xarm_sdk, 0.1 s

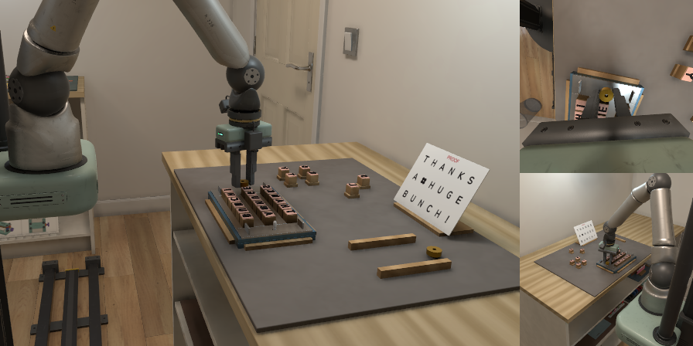R 435 -152 53, 0 0 -100, 96 29 0, 25. Base. Camera 140 -1156 411, 30 90 -31, 95 -30 3
arm.set_servo_cartesian([434.7, -152.1, 53.0, -180.0, 0.1, 107.0])
arm.set_gripper_position(190)
base.move(0.0, 0.0, 0.0)

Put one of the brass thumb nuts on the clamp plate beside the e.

arm.set_servo_cartesian([434.8, -151.8, 48.5, -180.0, 0.0, 122.4])
arm.set_gripper_position(1)
base.move(0.0, 0.1, 0.0)
